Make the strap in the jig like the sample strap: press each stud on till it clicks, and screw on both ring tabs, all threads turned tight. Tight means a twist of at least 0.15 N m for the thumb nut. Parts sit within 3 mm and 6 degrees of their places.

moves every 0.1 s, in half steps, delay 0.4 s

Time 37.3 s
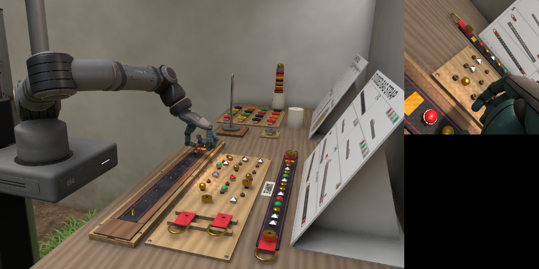C517 R498577489499600500595501468018t514520590i513563595m506537562e422521435

R509520495
hold
hold
hold
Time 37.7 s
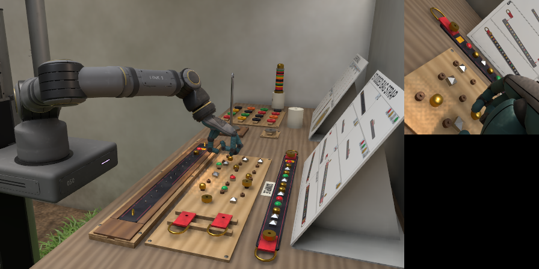C517 R513579480499600500595501468016t514520590i514560592m506537562e426525437

R499512498t501502500i500498500
R499524498t501504500i500495500
R499526498t501504500
R500518500i501495500
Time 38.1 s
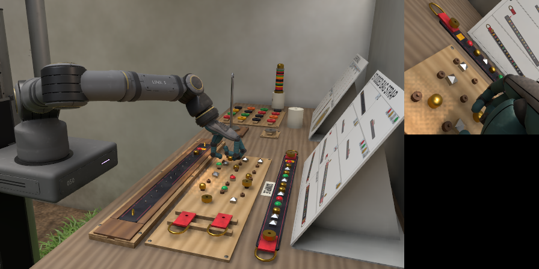C517 R514582479500600500595500468016t513520590i514559591m506537562e427526437

Rt500502500i500495500
Rt500502500i500495500
R499502498t500502500i500496500
R499500498t500503500i500496500
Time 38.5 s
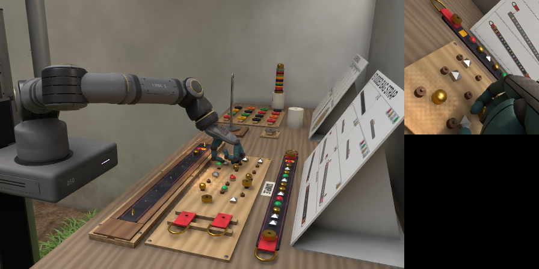C517 R514585479500600500595500468011t514523590i514555591m506537562e427527437

R499492498t500503500i500496500
R496484499t500500499i500499500
R482470504t500502498i500498498m500500499
R463464509t501505497i501496497m500500497e477482489
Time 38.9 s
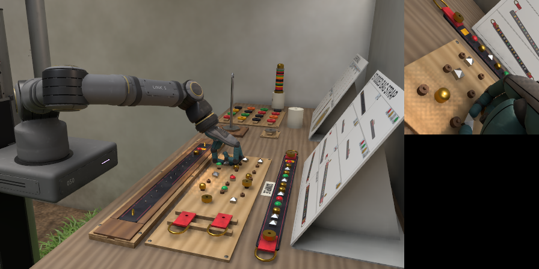C517 R514586479500600500595500468005t514525590i515550591m506537562e427527437

R434470517e466480482
R413482523t501506499i501494498m500500497e458482479
R407492525m500500497e456484478
R413498523t500506498
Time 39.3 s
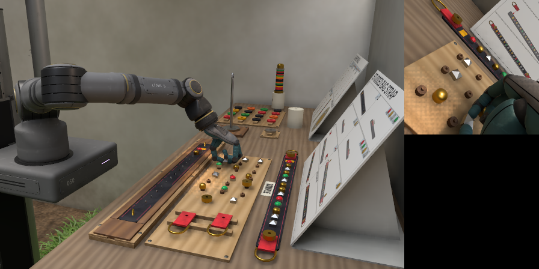C517 R513584479500600500595500468004t514526590i515549591m506537562e426526437

R434502517i501494497m500500497
R457504511
R479504505
Rm500500498
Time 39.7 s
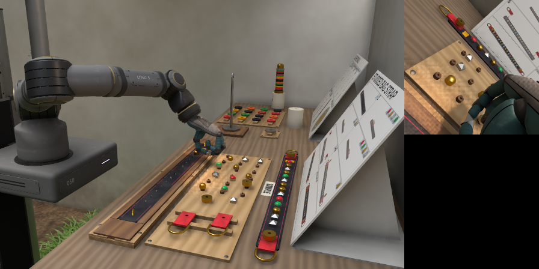C517 R500580483500600500595500468003t515527590i515548592m506537558e420523433

hold
hold
R501504504500502500500
R503508508
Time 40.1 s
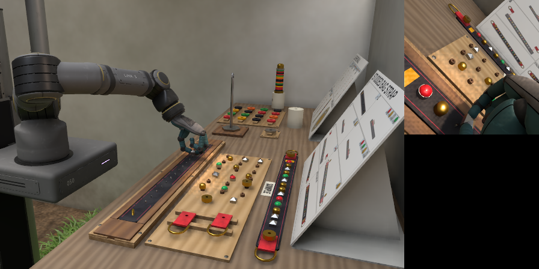C517 R491580486500600500595500468003t514527590i515548592m506537555e416521432

R502510506
R501508502500502500500
R500508500
R500510500
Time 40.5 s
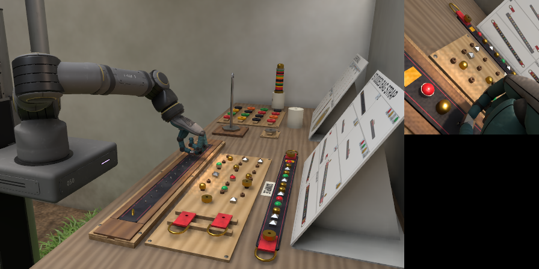C517 R491581486500600500595500467003t514527590i515548592m506537553e416521432

hold
hold
hold
hold
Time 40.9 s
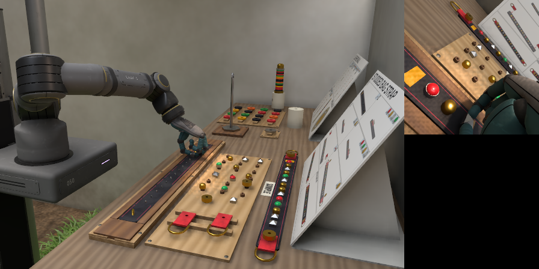C517 R491582487500600500594500466003t514527590i515548592m506537553e417521433

hold
Rt501503499i501497498
R502500499t500501500i500499500
Rt500499500i500501500
Rt500498500i500502500
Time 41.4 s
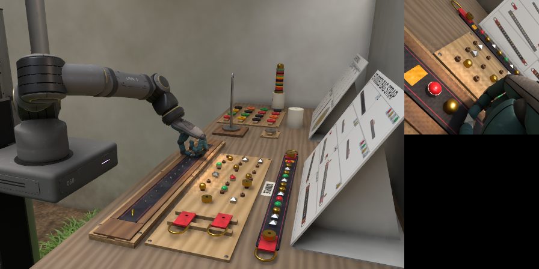C517 R491583487500600500594500466003t514527590i515548592m506537553e418522433

Rt500497500i500503500
Rt500497500i500503500
Rt499492501i499509500m500500503
Rt499495500m500500505
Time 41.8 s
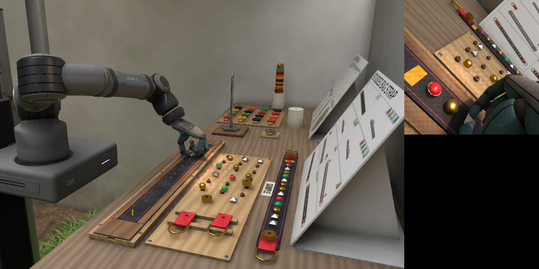C517 R492583487500600500594500466005t515526591i515549592m506537553e418522433

Rt500498500i499506500m500499506
Rm499500505
R500498500m499500504
R500494500
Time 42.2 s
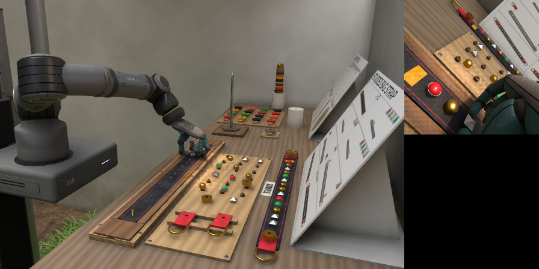C517 R492583487500600500594500466014t514520591i515556592m506537555e418522433

R500486500
R499478498
R490478501
R471486508e487498494
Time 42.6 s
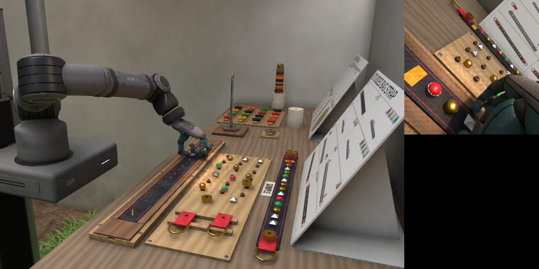C517 R492583487500600500594500466016t514519591i514559592m505536561e418522433

R464494511
R473498508m500500501
hold
hold
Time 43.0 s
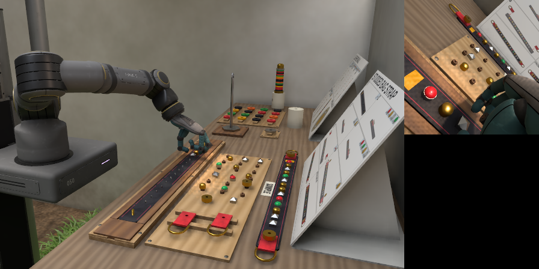C517 R491580487500600500594500466016t514519591i514559592m505536562e417521433

hold
R500502500
R500504500
R500510500
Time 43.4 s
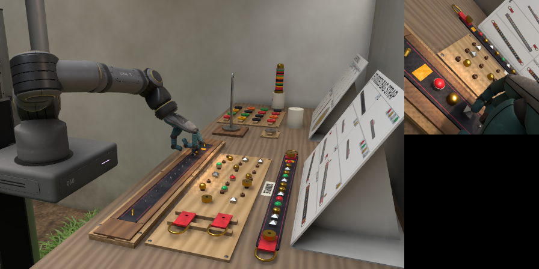C517 R487579489500600500594500466016t514519591i514559592m505536563e415520432

R500514500
R502518499
R502522499
R502522499
Ri499502503
Ri499503505
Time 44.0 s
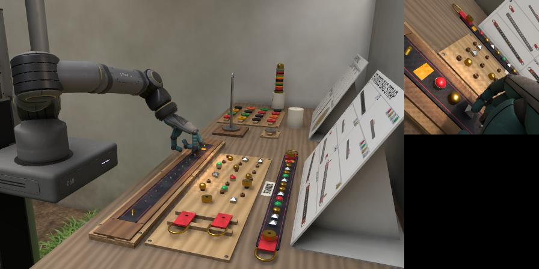C517 R487580489500600500594500466016t514519591i514559591m505536563e416521432

hold
Ri499504506
R498512501i498505507
R502500499i498506507
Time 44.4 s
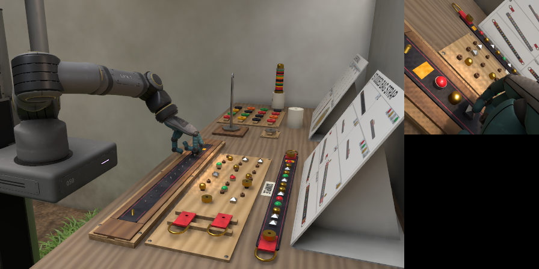C517 R487581488501600500594499466015t514519591i515557588m505536563e416521432

R511488494i498507507
R538484482501502504500i498507506
R567486468501504502500e519508506
R590490460501506502500i501499498e529512509
R598494454500506500500i501496496e537516514
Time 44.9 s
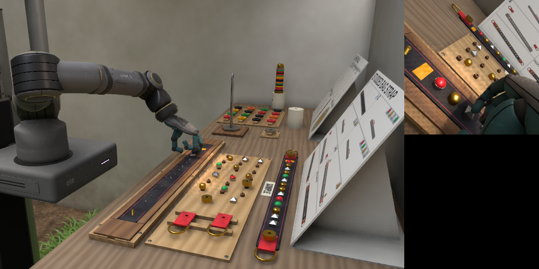C517 R487581489501600500594499466015t514519591i514557591m505536563e416521432

R602498453500506500500e538516518
R600500454499506498500e542518521
R593504456499506498500e540518522
R580508463499506498500e538518523
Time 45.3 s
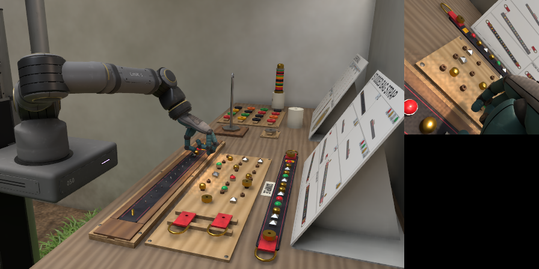C517 R498579483499600500593501464017t514519591i513562594m505536563e418521433

R555516474
R529518485
R511514494
hold
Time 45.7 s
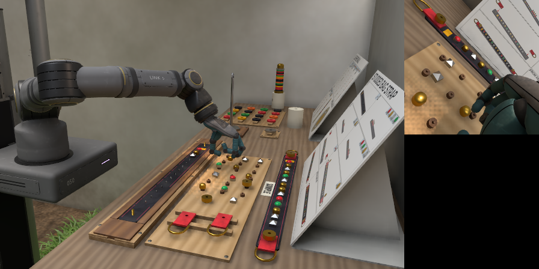C517 R515579475499600500592501461016t514519591i514560592m505536563e425524436

hold
hold
R498514501t500501500i501497500
R498526501t500504500i501495500
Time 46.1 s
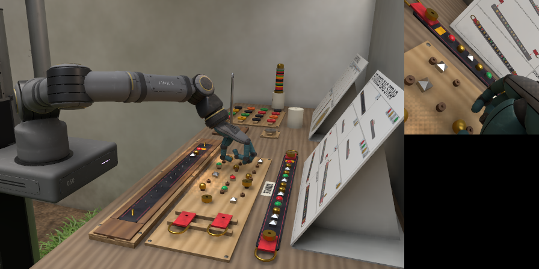C517 R520582473500600500592500460016t514519591i514560592m505536563e429527438

R498528501i501495500
R500518500t500503500i500495500
Rt500503500i500495500
R499504498i500495500
Rt500503499i500495500
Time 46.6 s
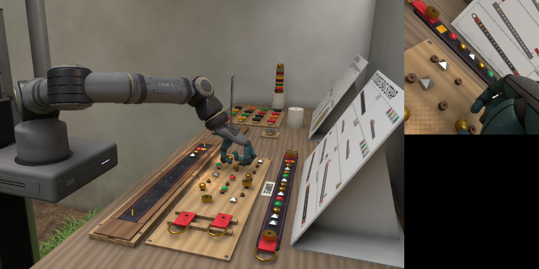C517 R520584473500600500592500460014t514520591i515557592m505536563e429527438

R499502498t500503499i501495500
R500494500t500499500i500499500
R496486501t500501499i500498499m500500499
R484472503500498500500t500502498m500500497
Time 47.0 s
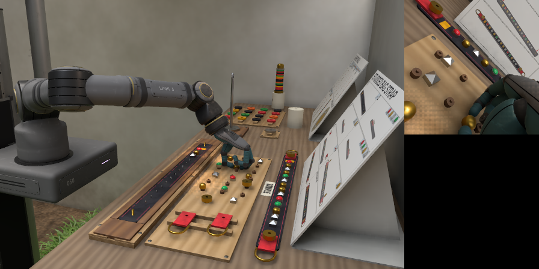C517 R520586473500600500592500460007t515524591i515552592m505536563e429528438

R463464505t501504498i501496498e476484485
R438468510502496499500m500500497e459482474
R414482516500494500500m500500497e446482468
R400492518500492500500t500503500e439482466
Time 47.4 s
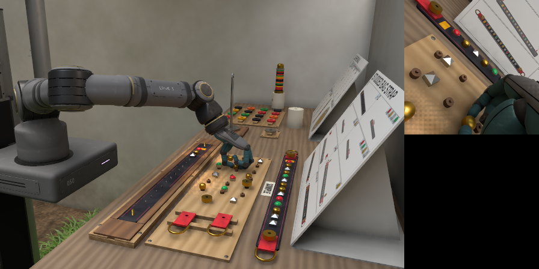C517 R520585473500600500592500460006t514525591i515550592m505536562e429528438

R395498521501490502500m500500497e435484468
R401498520501492502500e441488472
R412500516501492502500
R436502512
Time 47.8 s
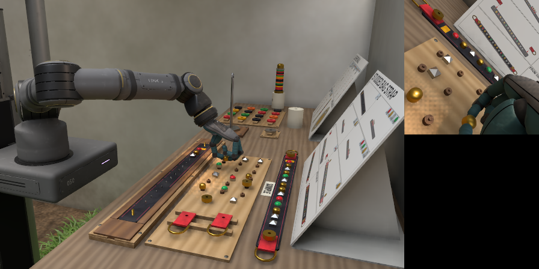C517 R511580475501600500592500462004t515526590i516549591m505536558e423524435

R458504507
R480502503501498502500
hold
R498500501
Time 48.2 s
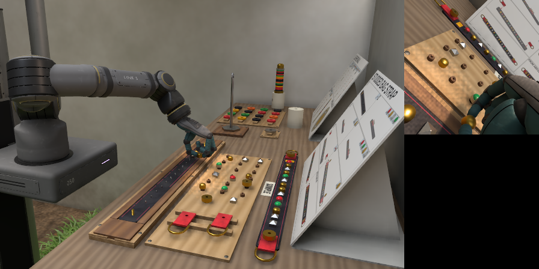C517 R494580478501600500594499466004t515526591i516549591m505536556e413522430

hold
hold
R502504506
R503508509
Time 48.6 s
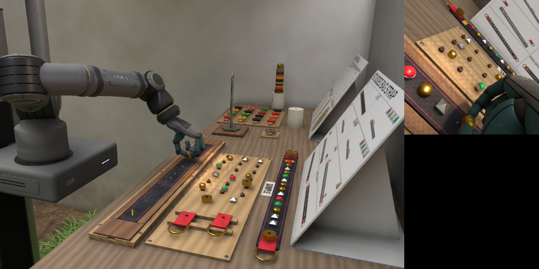C517 R489580479500600500595500468004t515526591i516549591m505536556e409521429

R503510509
R502510506
R501510502
R500510500
hold
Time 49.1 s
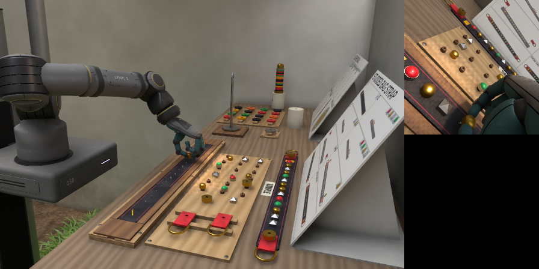C517 R489581480500600500595500468004t515526591i516549591m505536556e410522429

hold
hold
R501500497t500502499i500497499m500501499
R501498497t500501500i500499500m500500499
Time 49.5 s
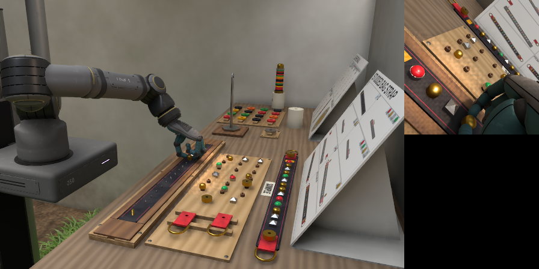C517 R489583481500600500595500468004t515526591i516549591m505536556e411522430

R501494497t500499500i500501500m500499500
R499490498t500499500i500502500m500499501
R499482498t500498500i500502500m500500501
R497478499t500497500i500503500
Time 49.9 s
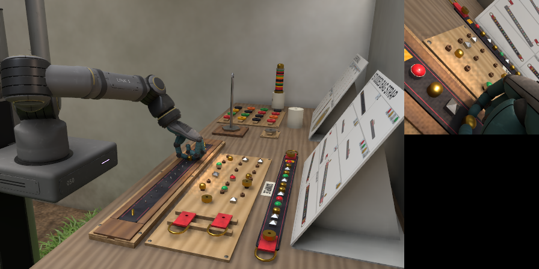C517 R489583481500600500595500468005t515526591i515549591m505537555e411522430

R480484505t499494501i499507500m500500501
R465492510t499496500i499507500m500500503
R467500510m500500505e485502493
R480504505
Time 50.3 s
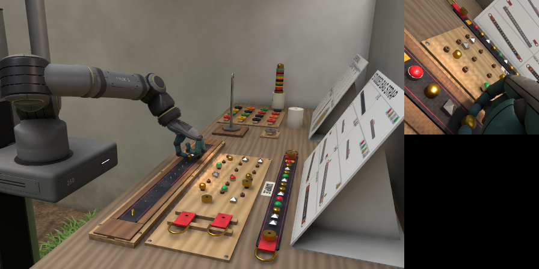C517 R489582481500600500595500468007t515524591i515551592m505536556e411521430

R496510501m500500503
R502514499
R502518499m500500501
R502522499i499502501
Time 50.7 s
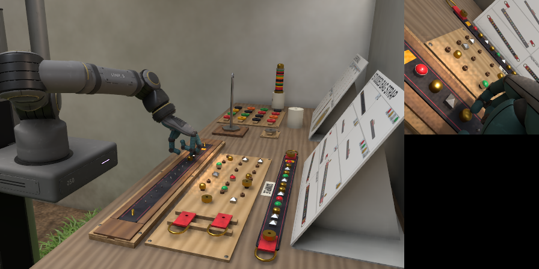C517 R485580482500600500595500468015t514519591i514558592m505536559e408520429

R502522499
Ri499504504
hold
Ri498505506
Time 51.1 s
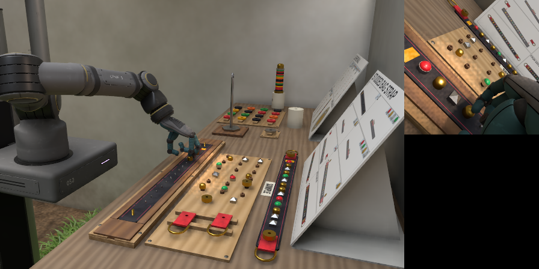C517 R485581482501600500595499468015t514519591i515557590m505536562e409521429

Ri498506507
R498514501i498507507
R502502499i498508507
R509490497i498508507
R536486487i498509507
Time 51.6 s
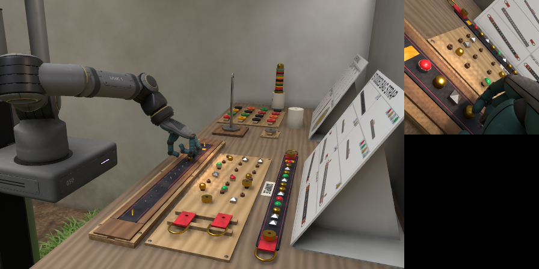C517 R485581482502600500595498468014t514519591i515556588m505536562e409521429

R565486475i498509505
R586490467i500500499e536510511
R591494463i501495496e541516513
R588498467i501495496e541518513
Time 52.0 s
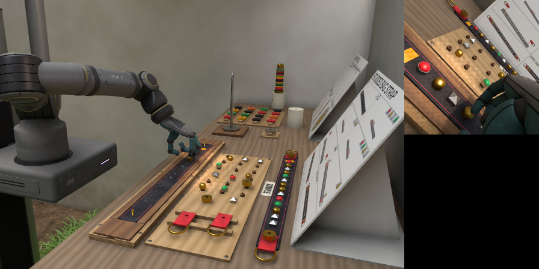C517 R486580482501600500595499468016t514519591i514559593m505536562e408521429

R577502471e537514514
R556506478e527512510
R533510486
R514508493
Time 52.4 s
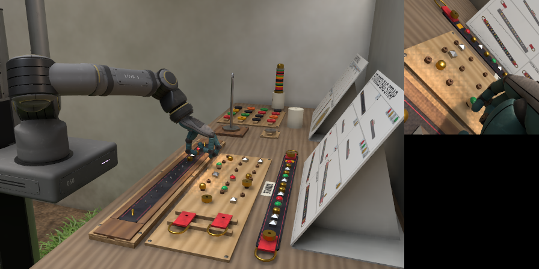C517 R499579476499600500595501468017t514519591i513561593m505536562e414522431

hold
hold
R500500500
hold
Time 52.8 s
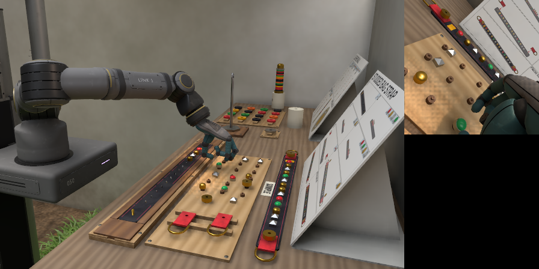C517 R508580473499600500595501468016t514519591i514560592m505536562e419524432

R500502500
R500514500
R501526502
R501526502
R501518502
hold
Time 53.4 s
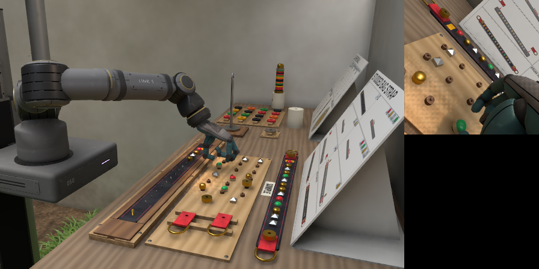C517 R509580473500600500595500468016t514519591i514560592m505536562e419525433

hold
hold
hold
Rt501503500i501495500
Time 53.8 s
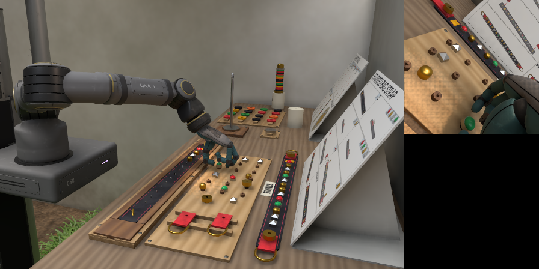C517 R509584473500600500595500468016t514519591i514560592m505536562e420526433

hold
Ri501495500
Rt500503500i500495500
Ri500495500
Rt500503500i501495500
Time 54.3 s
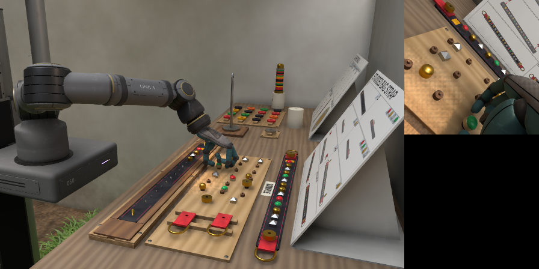C517 R509585473500600500595500468014t514520591i514557592m505536562e420526433

Rt500503500i501494500
Rt500503500i501494500
Rt500499499i500499499
Rt500502498i500498497m500500499
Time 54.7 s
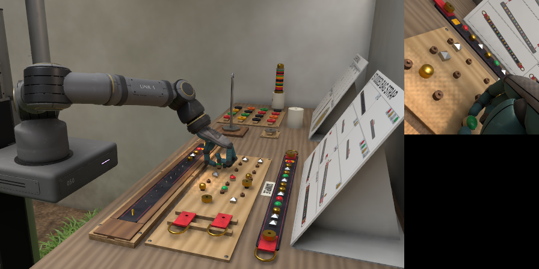C517 R509585473500600500595500468008t515524591i515552592m505536562e420526433

Rm500500497
Rt500504499i500496499
Rm500500497
Rm500500497
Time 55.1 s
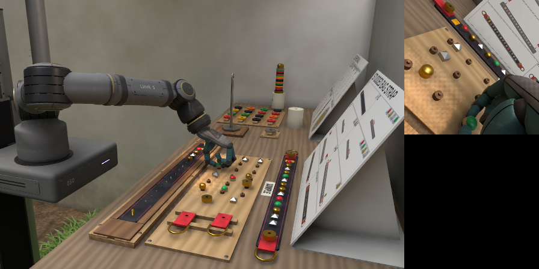C517 R509584473500600500595500468005t515524591i515549592m505536562e420526433

R499496498
R499488498i501497498
R489480498t501502499m500501499
R472474499m500501500
